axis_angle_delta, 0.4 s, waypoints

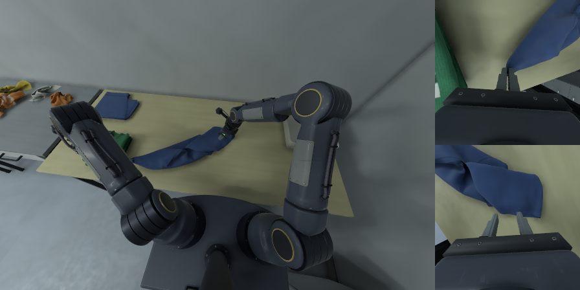R 518 48 157, 15 32 -93, 92 -40 1, 41. L 332 555 73, 14 -42 -90, -17 -90 40, 4. Base. Head 8 58. Camera 42 12 817, 52 7 -85, 14 -99 0

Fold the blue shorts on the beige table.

right position: 3.3 -0.6 -0.8; rotation: -0.06 0.03 -1.00 15.5
left position: 0.0 0.0 0.0; rotation: 0.92 0.38 0.09 0.1; gripper: 0.3
base: 0.0 -0.1 0.0
head: -1.1 -0.5
